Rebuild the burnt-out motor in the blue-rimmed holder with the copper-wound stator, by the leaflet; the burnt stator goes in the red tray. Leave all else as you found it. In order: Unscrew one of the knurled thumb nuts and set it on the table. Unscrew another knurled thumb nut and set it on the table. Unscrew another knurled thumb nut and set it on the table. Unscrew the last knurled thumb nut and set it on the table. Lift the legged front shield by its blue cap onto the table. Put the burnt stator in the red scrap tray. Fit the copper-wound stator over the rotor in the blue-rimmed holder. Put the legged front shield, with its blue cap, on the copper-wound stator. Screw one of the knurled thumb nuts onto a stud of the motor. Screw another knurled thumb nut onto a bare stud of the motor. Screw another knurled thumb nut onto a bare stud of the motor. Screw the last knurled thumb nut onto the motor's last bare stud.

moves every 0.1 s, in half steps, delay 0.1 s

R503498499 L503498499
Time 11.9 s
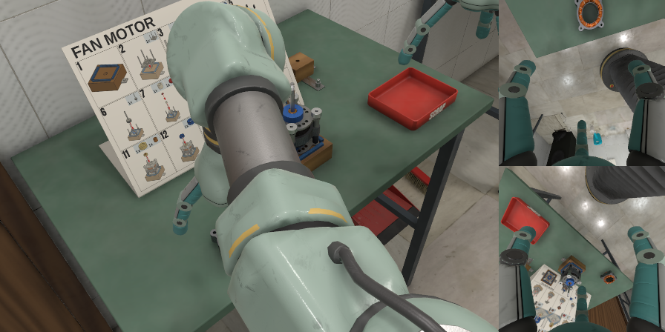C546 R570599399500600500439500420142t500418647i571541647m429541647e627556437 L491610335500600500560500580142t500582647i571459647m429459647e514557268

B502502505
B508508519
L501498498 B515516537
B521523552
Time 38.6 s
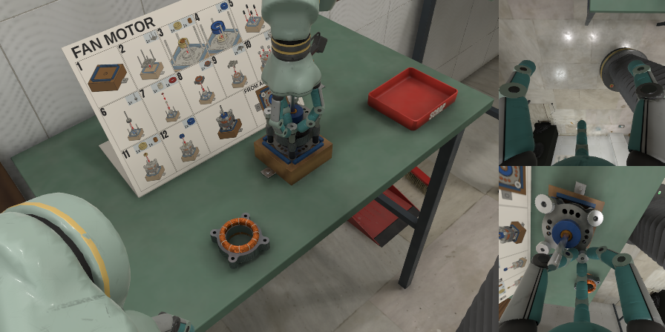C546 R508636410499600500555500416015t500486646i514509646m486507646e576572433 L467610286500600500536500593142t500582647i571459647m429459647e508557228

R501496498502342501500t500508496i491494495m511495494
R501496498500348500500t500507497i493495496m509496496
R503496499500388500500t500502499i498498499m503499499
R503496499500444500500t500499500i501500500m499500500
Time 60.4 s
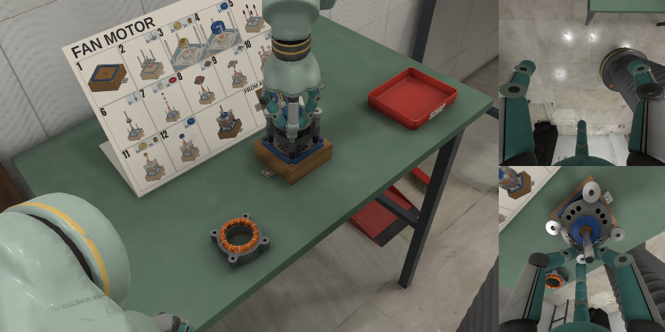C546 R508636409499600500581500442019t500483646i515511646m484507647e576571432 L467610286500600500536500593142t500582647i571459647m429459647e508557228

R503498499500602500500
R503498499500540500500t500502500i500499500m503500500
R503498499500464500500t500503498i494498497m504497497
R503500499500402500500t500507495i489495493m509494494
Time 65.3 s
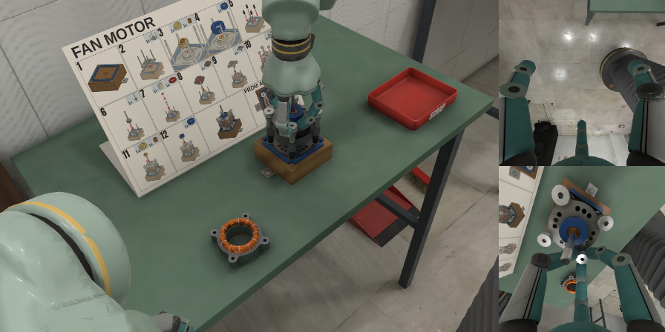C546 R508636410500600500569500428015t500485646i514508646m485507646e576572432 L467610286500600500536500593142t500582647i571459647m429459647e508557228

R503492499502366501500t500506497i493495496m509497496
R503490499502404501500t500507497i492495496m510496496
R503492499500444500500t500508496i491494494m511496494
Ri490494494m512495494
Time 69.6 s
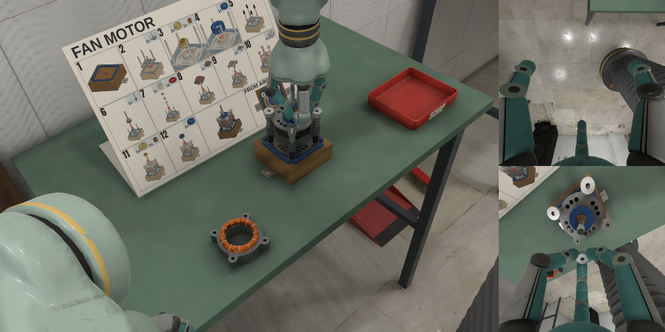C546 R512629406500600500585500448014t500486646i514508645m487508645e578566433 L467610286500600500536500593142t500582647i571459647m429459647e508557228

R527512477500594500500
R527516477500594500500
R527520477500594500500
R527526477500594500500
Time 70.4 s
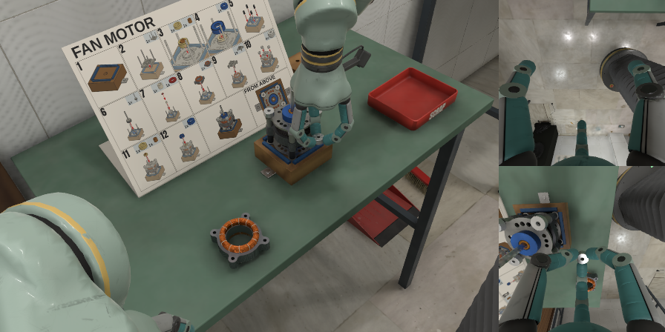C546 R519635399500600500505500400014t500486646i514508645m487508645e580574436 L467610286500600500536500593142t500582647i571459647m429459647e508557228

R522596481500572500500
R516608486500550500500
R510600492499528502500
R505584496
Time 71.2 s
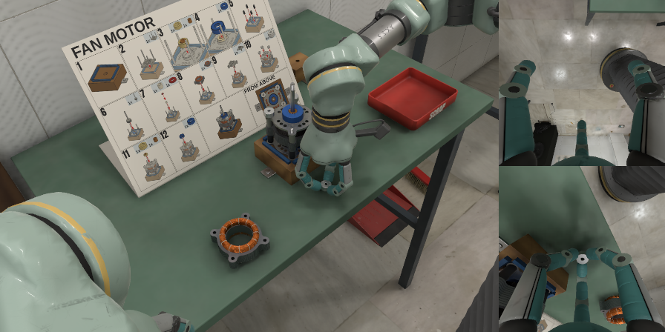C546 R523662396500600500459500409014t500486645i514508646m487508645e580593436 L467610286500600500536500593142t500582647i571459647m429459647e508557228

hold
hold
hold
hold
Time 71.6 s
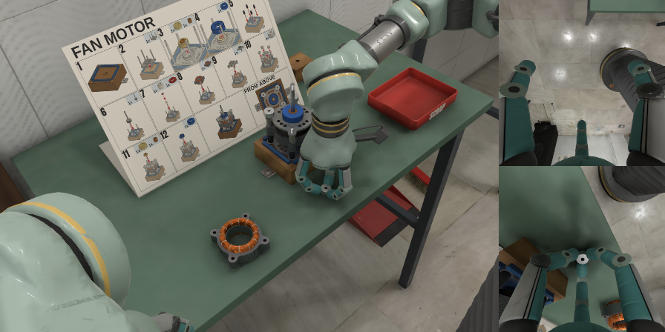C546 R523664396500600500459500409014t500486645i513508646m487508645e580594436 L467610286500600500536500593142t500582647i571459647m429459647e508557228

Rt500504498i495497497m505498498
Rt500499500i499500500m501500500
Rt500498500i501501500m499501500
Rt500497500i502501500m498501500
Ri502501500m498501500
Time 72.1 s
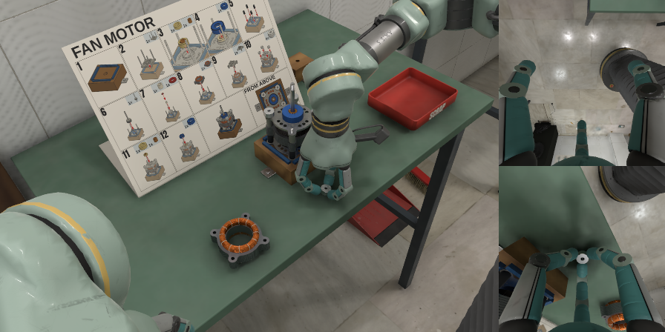C546 R523664396500600500459500409018t500484646i515509646m485509646e580594436 L467610286500600500536500593142t500582647i571459647m429459647e508557228

hold
Rt500498500
Rt500497500i502501500m499500500
Rm498501500
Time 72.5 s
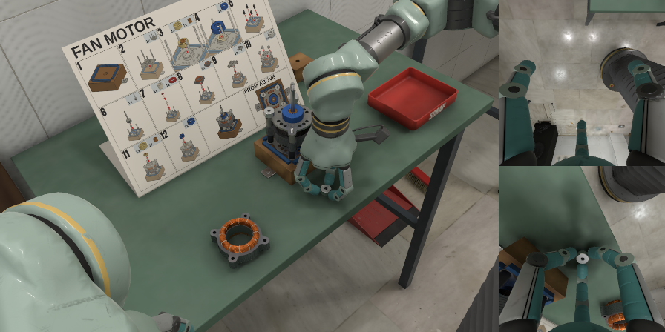C546 R523663396500600500459500409022t500481646i516510646m484510646e580594436 L467610286500600500536500593142t500582647i571459647m429459647e508557228

Rt500498501
R503486499t500501500i498498499m502499499
R503466499t500504499i493496498m507496498
R502436501t500501500i499499500m501499500
R500406504t500504499i496497499m504498499
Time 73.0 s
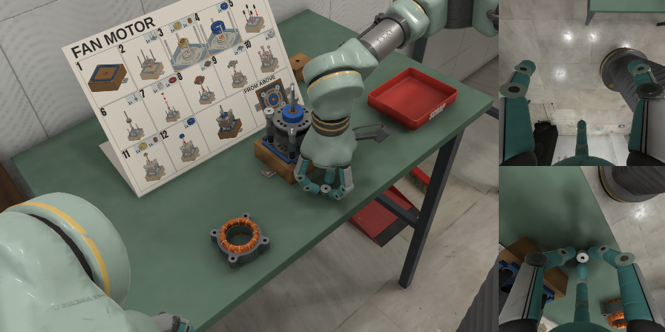C546 R523662396500600500459500409020t500481646i515509645m485509645e580593436 L467610286500600500536500593142t500582647i571459647m429459647e508557228

R496382514500496500500t500498501i503502502m496502502
R492368528500492500500
R488362545500488500500
R484362559500484500500i502501500
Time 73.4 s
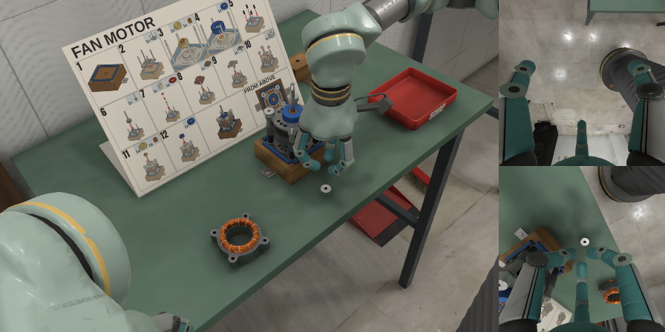C546 R522643398500600500461500408022t500480646i516510647m484510646e581580437 L467610286500600500536500593142t500582647i571459647m429459647e508557228

R480366570500482500500
R476372579500480500500
R472382589500476500500
R469394598500474500500
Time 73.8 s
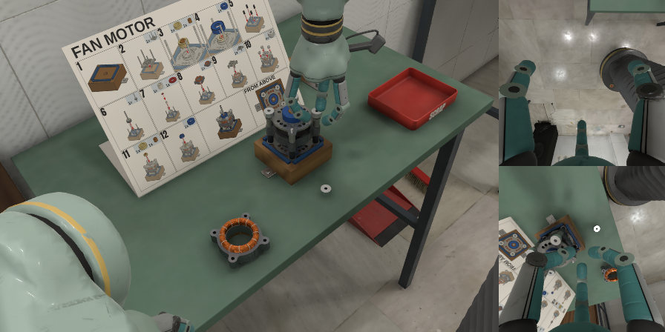C546 R518622410500600500470500404024t500480646i517510646m483510647e584567437 L467610286500600500536500593142t500582647i571459647m429459647e508557228

R468426600502474501500
R469474594502476501500
R475530577502480501500
R484580556502484501500
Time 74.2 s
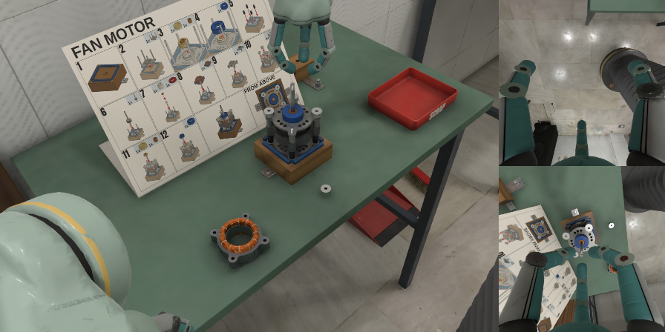C546 R513612423500600499482499402024t500480646i517510646m483510647e583561435 L467610286500600500536500593142t500582647i571459647m429459647e508557228

R492598535
R498590518
R501560506
R503532499
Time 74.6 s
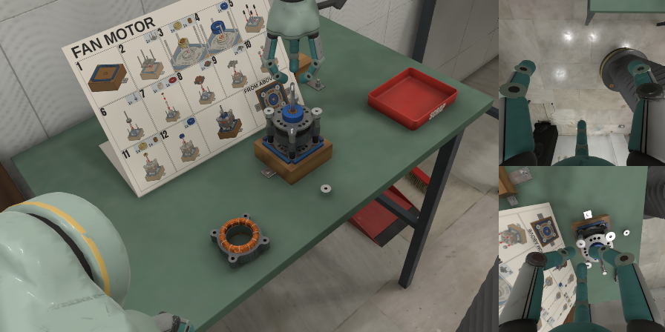C546 R511627431500600500489500401024t500480646i517510646m483510647e582570436 L467610286500600500536500593142t500582647i571459647m429459647e508557228

hold
hold
hold
hold
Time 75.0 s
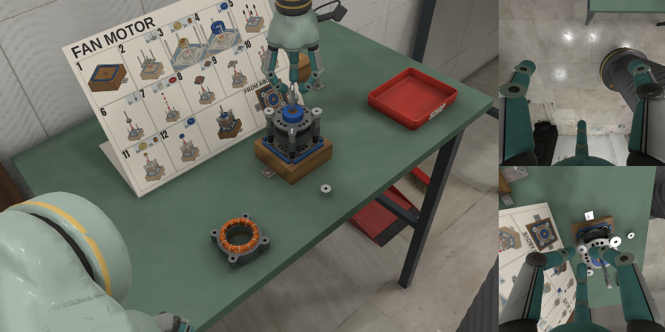C546 R511629431499600500489500401024t500480646i517510646m483510647e582571437 L467610286500600500536500593142t500582647i571459647m429459647e508557228

R501508498500526500500
R501518498500552500500
R501528498499574497500
R501530498499580497500
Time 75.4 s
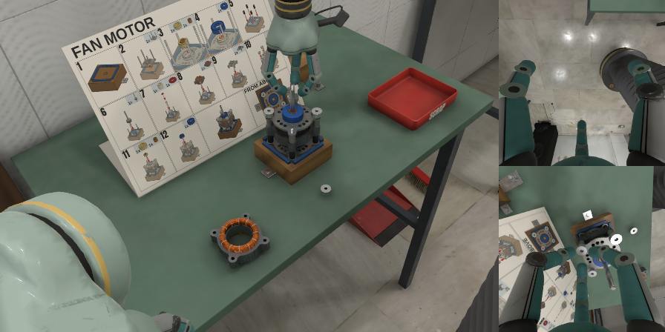C546 R511632431500600500469500405024t500480646i517510646m483510647e582573437 L467610286500600500536500593142t500582647i571459647m429459647e508557228

R502526501500572500500
R503520499500558500500t500504500i497498500m504498500
R503510499500536500500i496498500
R503504499500520500500t500505500i496498500m505497500
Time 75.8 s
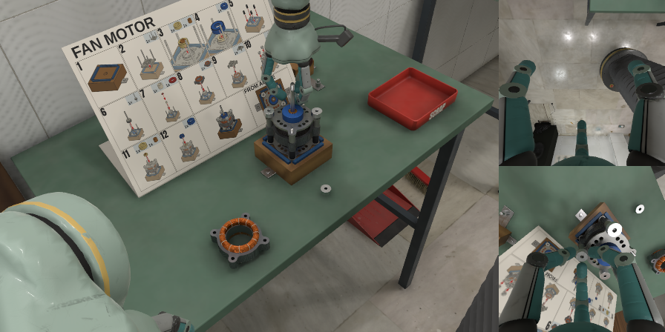C546 R511636431500600500440500420020t500482646i516509646m484509647e581576437 L467610286500600500536500593142t500582647i571459647m429459647e508557228

Rt500505500i496498500m505497500
Rt500501499i498499499m503498498
Rt500504497i493497496m507496495
Rt500508495i488494493m511493493
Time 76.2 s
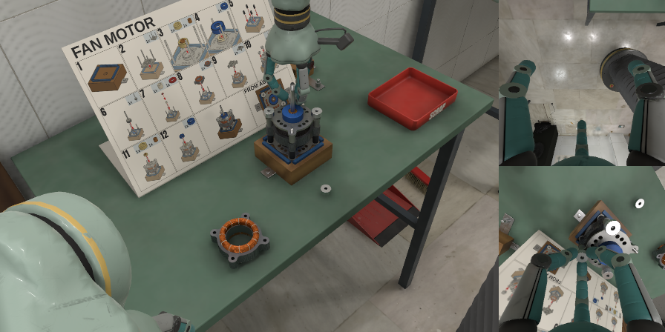C546 R511636431500600500435500424015t500484646i514507646m487508646e581577437 L467610286500600500536500593142t500582647i571459647m429459647e508557228

Rt500506497i491496496m508495496
R503498499500492500500
R503498499500454500500m508496496
R501498498500410500500
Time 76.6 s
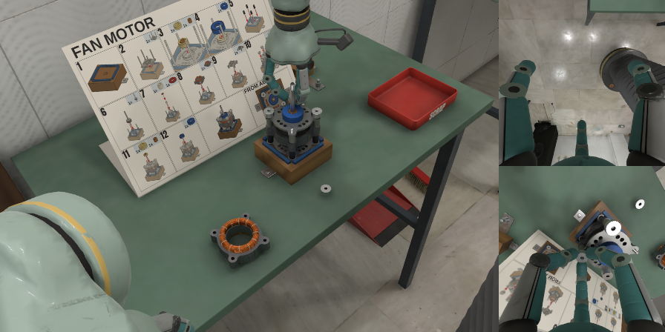C546 R511636431500600500437500422014t500485646i514508646m487507646e581577437 L467610286500600500536500593142t500582647i571459647m429459647e508557228

R501498498500374500500
R503498499499356502500
R503498499499350502500t500507497i492494495m510496495
R503498499499356502500t500505498i493495496m508497496
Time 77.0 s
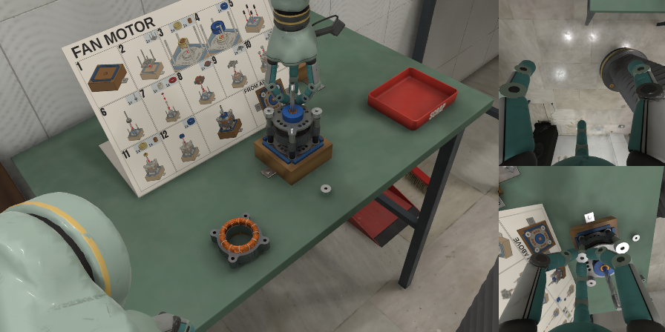C546 R511636431501600500498500400014t500485646i513508646m487507646e581575437 L467610286500600500536500593142t500582647i571459647m429459647e508557228

R503498499500394500500t500502499i498498499m503499499
R503500499500446500500t500499500i501500500m499500500
R503500499502522501500t500498500i501501500m499500500
R503500499502586501500
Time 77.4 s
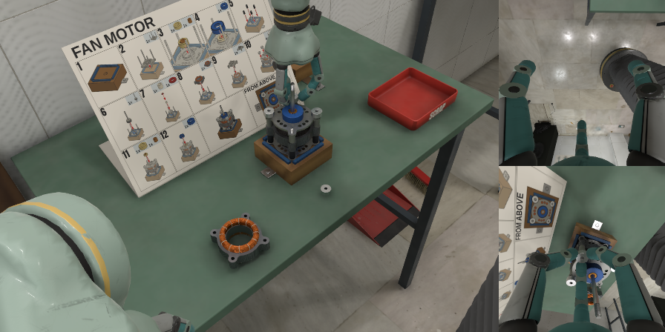C546 R511636431501600500549499413017t500484646i514509646m486507646e581573436 L467610286500600500536500593142t500582647i571459647m429459647e508557228

R503498499500630500500
R503498499500650500500
R503498499500658500500
R501496498500652500500t500502501i501500500m501501500
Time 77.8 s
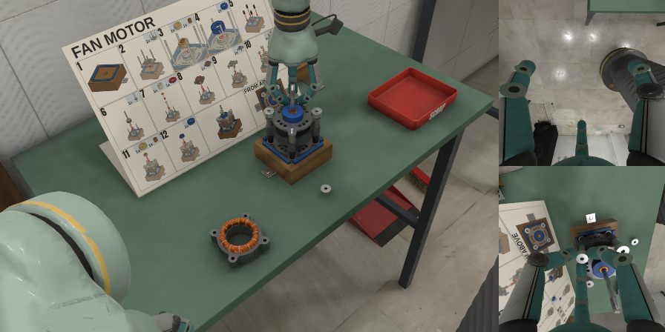C546 R511637431500600500473500404018t500483646i515509646m485508646e581576437 L467610286500600500536500593142t500582647i571459647m429459647e508557228

R503496499500612500500t500503501m500501500
R503498499500556500500t500499500
R502498497500478500500t500503498i495498498m505497498
R502498497500414500500t500507496i489496496m511494495
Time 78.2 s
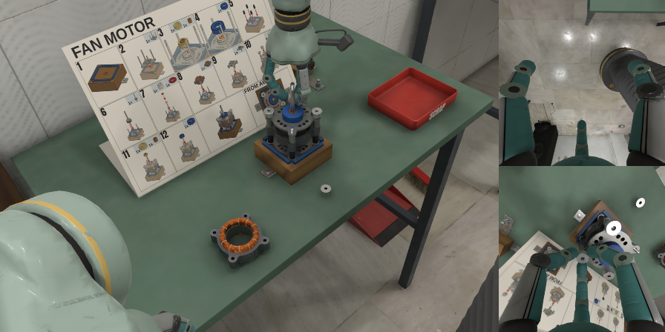C546 R511637431500600500436500423017t500484646i516507646m486508646e581577437 L467610286500600500536500593142t500582647i571459647m429459647e508557228

R501498498500370500500t500509496i487494494m513492493
R501496498500350500500t500509496i489494495m512494494
R501496498500342500500m512495494
R501496498499348502500t500506497i492495496m509497496
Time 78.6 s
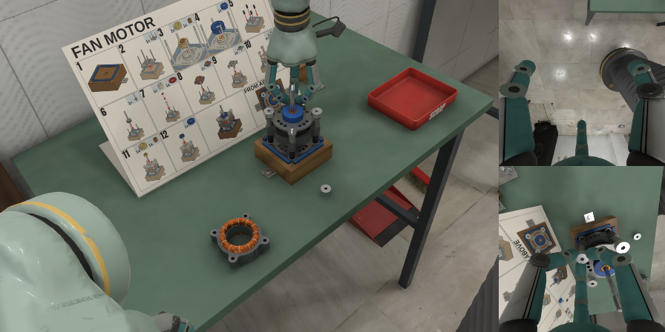C546 R511637431501600500495500400014t500485646i514508646m487506646e581576437 L467610286500600500536500593142t500582647i571459647m429459647e508557228

R501496498499388502500t500502499i497498499m503499499
R503496499500444500500t500499500i501500500m499500500
R503496499502522501500t500499500
R503498499500588500500
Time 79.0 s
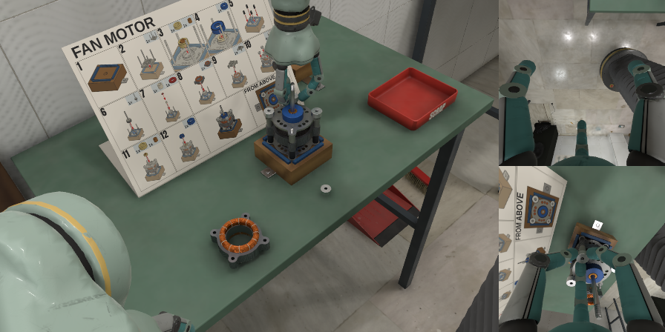C546 R510636431500600500549499413017t500484646i515509646m485506646e581573436 L467610286500600500536500593142t500582647i571459647m429459647e508557228

R503498499500630500500
R503498499500650500500m501500500
R504498498500658500500
R503498499500652500500t500502501i500502500m500502500
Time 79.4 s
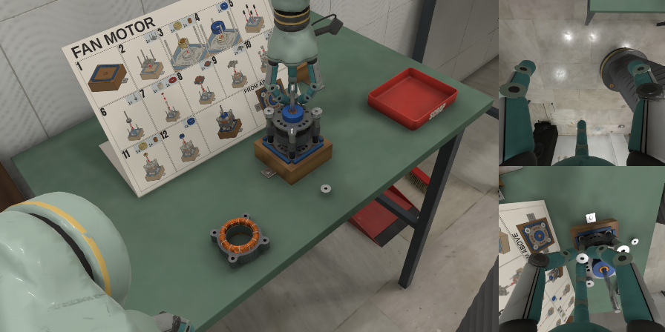C546 R510636431500600500484500401018t500483646i516508646m485507646e581575437 L467610286500600500536500593142t500582647i571459647m429459647e508557228

R503498499500612500500t500499501i499501500m501501500
R504498498500556500500t500503499i495498498m506498498
R501496498500478500500t500507496i490496495m510495495
R501498498500412500500t500508495i487495494m512493493
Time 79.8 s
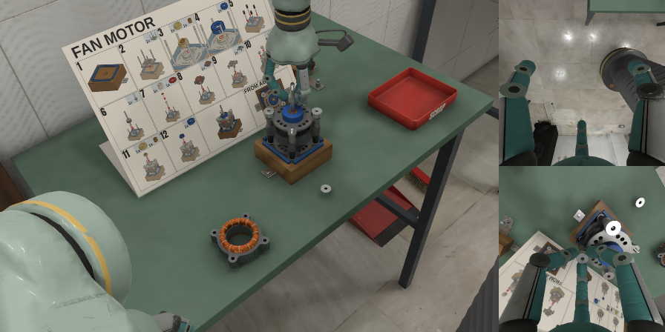C546 R511636431500600500434500425016t500484646i516507646m487508646e582577437 L467610286500600500536500593142t500582647i571459647m429459647e508557228

R501496498500370500500t500506497i491496496m510494495
R501496498500350500500m510495495
R501496498500342500500i490495495m511495494
R501496498500348500500t500505498i492496497m509496496
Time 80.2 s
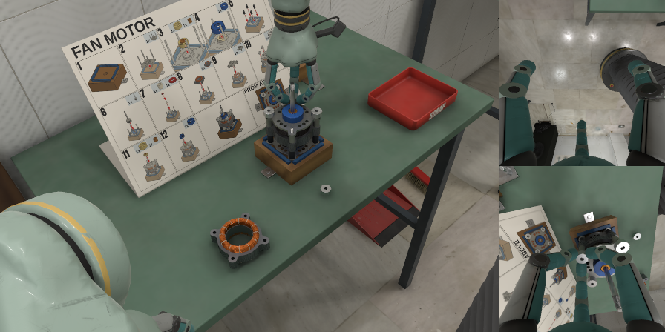C546 R511637431501600500506500400014t500485645i514507645m487507646e581575437 L467610286500600500536500593142t500582647i571459647m429459647e508557228

R503496499499388502500t500502499i497499499m503499499
R503496499499444502500t500499500i501500500m499500500
R503496499500522500500
R503498499502588501500
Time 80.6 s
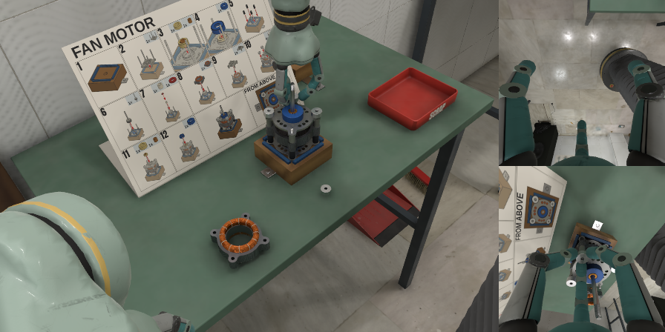C546 R511636431500600499546499411018t500483646i516507646m485507646e581573436 L467610286500600500536500593142t500582647i571459647m429459647e508557228

R503498499502632501500
R503498499502650501500
R503498499500656500500i498500500
R504498498500652500500t500498501i496501501m503499501
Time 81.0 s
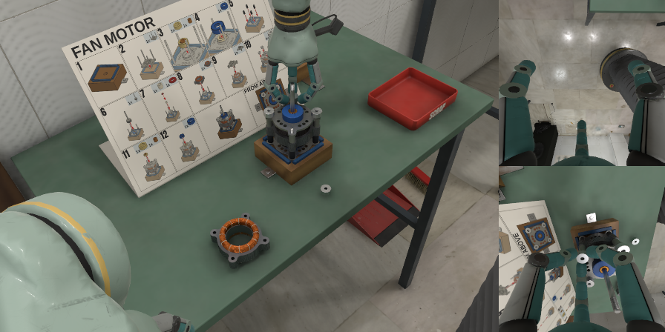C546 R511636431500600500473500404018t500483646i516507646m486507646e581576437 L467610286500600500536500593142t500582647i571459647m429459647e508557228

R501498498500612500500i500503501m504499501
R501498498500556500500t500499500i498501499m501500499
R503498499500478500500t500504498i494498497m506497496
R503498499500414500500t500508496i488497494m510493493
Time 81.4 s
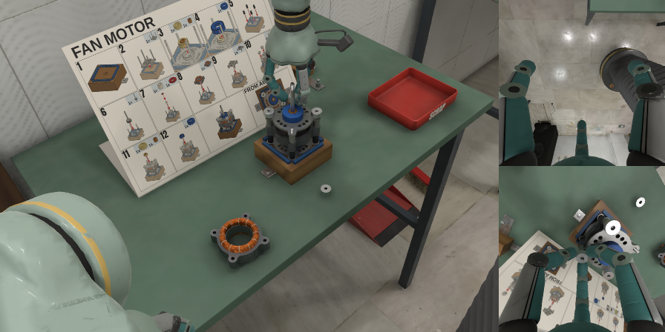C546 R511637431500600500436500423017t500483646i516506646m487509646e581577437 L467610286500600500536500593142t500582647i571459647m429459647e508557228

R503498499500370500500t500509496i487496494m511493493
R503496499500350500500t500506498i491495496m509495495
R503496499500342500500t500506498i491493495m510495495
R503496499500348500500t500505498i493494496m509496496
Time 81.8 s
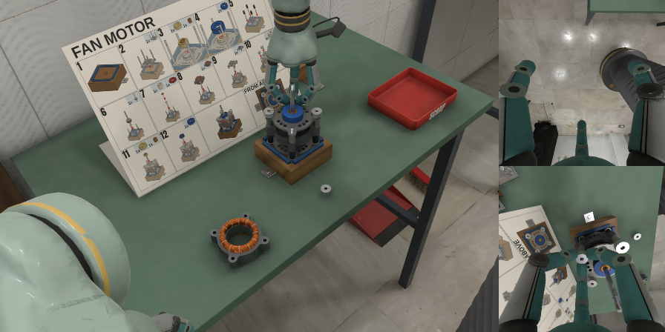C546 R511637431500600500495500400014t500485645i514508646m487507646e581576437 L467610286500600500536500593142t500582647i571459647m429459647e508557228

R503496499500388500500t500502499i497498499m503498499
R503496499500444500500t500500499i500501500m500499500
R503496499500522500500
R503496499500586500500m502501499
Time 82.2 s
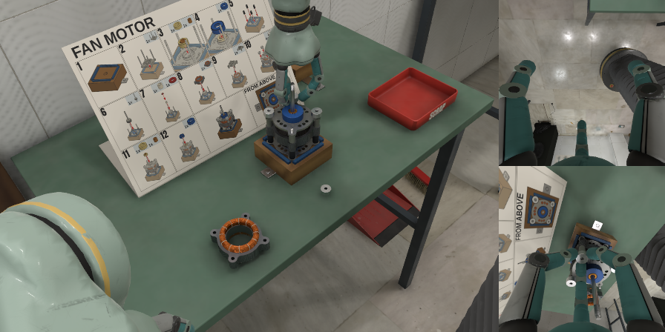C546 R511636431500600500546500411017t500484645i515509646m486507647e581573436 L467610286500600500536500593142t500582647i571459647m429459647e508557228

R503498499500630500500t500501500i499499499
R503498499500650500500
R503498499500658500500
R501498498500652500500t500498501i499500500
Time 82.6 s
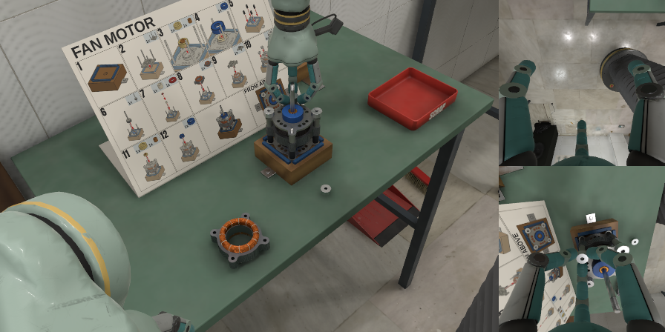C546 R511636431500600500484500401017t500484645i515508646m487509646e581575437 L467610286500600500536500593142t500582647i571459647m429459647e508557228

R501498498500612500500t500502500i494498498m505496498
R503498499500556500500t500506497i490495495m509493495
R503498499500478500500i491497496
R504498498500414500500t500505498i492499497m506494497
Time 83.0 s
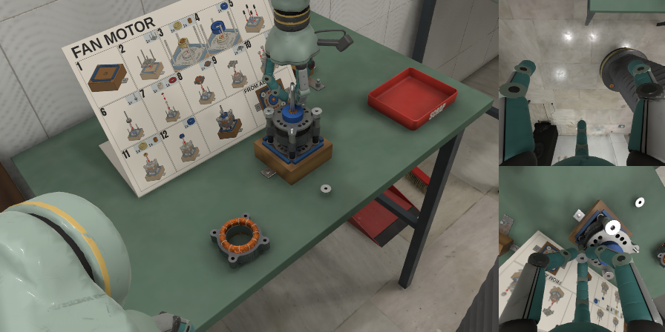C546 R510637431500600500436500423015t500484645i514507645m488508646e581577437 L467610286500600500536500593142t500582647i571459647m429459647e508557228

R504496498500370500500t500505498i491497497m507494496
R503496499500350500500t500506497i491495496m509494495
R503496499500350500500t500507497i492494495m511495494
R503496499499362502500
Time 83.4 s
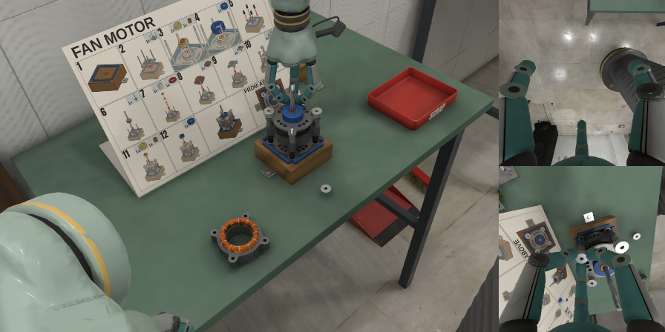C546 R511636431501600500495500400014t500484645i512508645m486506646e581575437 L467610286500600500536500593142t500582647i571459647m429459647e508557228

R502496501499402502500i492493495
R503498499500444500500
hold
R503496499502492501500
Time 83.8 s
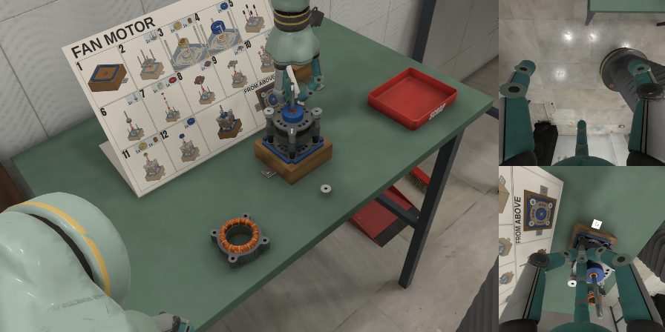C546 R511637431501600500546499411014t500485645i513508645m487507646e581573436 L467610286500600500536500593142t500582647i571459647m429459647e508557228

hold
Rt500505498i494494497m509497496
Rt500506497i493493496m511496495
Rt500505498i494494497m509497496
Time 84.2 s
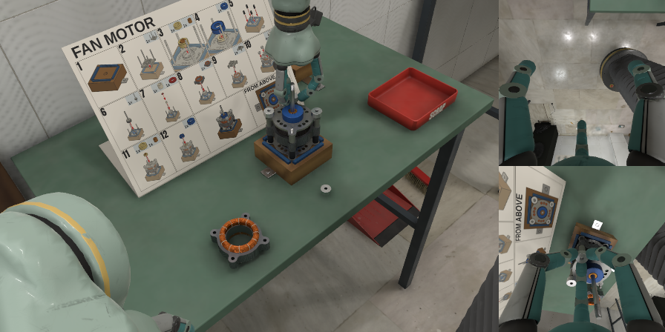C546 R511636431500600500547500412014t500484645i513508646m487507646e581573436 L467610286500600500536500593142t500582647i571459647m429459647e508557228

Rt500502499i498498499m503499499
R502498501500508500500t500499500i500501500m499500500
R502498501500542500500
R503498499500582500500
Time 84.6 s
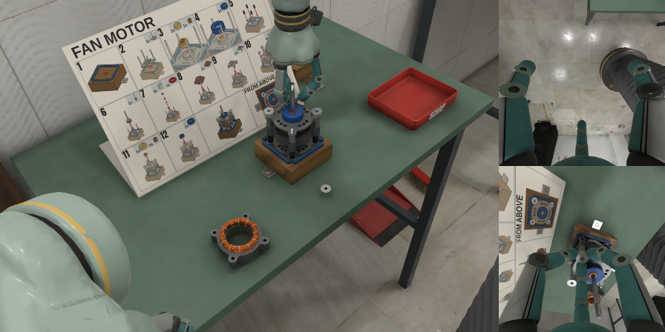C546 R511636431500600500545500411017t500483645i514509646m486508646e581573437 L467610286500600500536500593142t500582647i571459647m429459647e508557228

R503498499500620500500i499499499
R504498498500642500500
R502498497500654500500m501499499
R501498498500650500500t500501501i501501500m500501500
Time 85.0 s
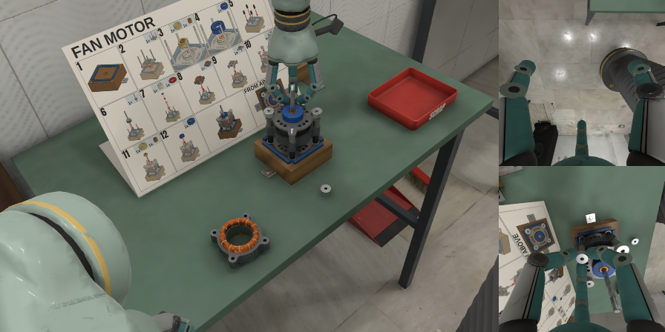C546 R511636431500600500483500401018t500483645i515508646m485508646e581575437 L467610286500600500536500593142t500582647i571459647m429459647e508557228

R503498499500610500500t500498501i501500501m501500500
R503498499500556500500t500502499i496497498m505498498
R503498499500478500500t500506497i490496496m509495496
R501498498500414500500t500509496i487495494m512493494
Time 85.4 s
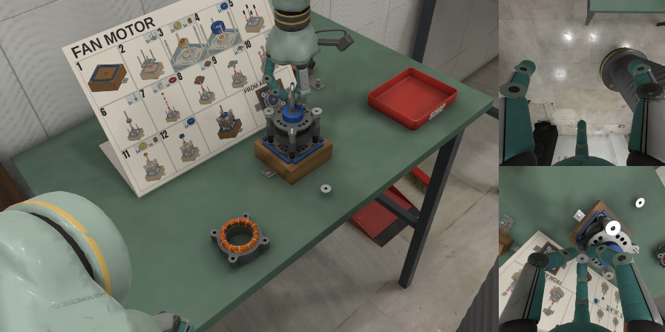C546 R511636431500600500434500425016t500483646i515507646m487508646e581577437 L467610286500600500536500593142t500582647i571459647m429459647e508557228

R501496498500370500500t500506498i490496496m509495496
R501496498500350500500
R501496498500342500500t500507497i490494495m511496495
R503496499499348502500t500505498i492495496m509496496
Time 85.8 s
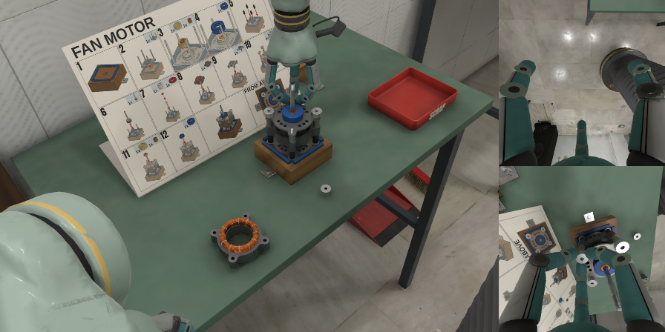C546 R511636431501600500506500400014t500484646i514507646m487507646e581575437 L467610286500600500536500593142t500582647i571459647m429459647e508557228

R503496499499388502500t500502499i497498499m503499499
R503498499500444500500t500499500i501501500m499500500
R503498499500522500500
R501498498500586500500
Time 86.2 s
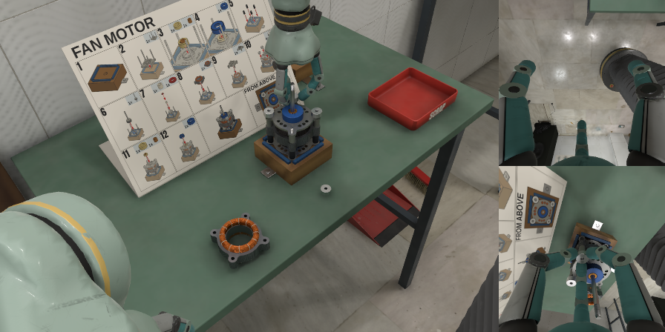C546 R511636431500600500549500413017t500483646i515508646m486507646e581573436 L467610286500600500536500593142t500582647i571459647m429459647e508557228

R503498499500630500500
R503498499500650500500
R504498498500658500500i498500499
R503498499501652498500t500502501i497499500m500501500
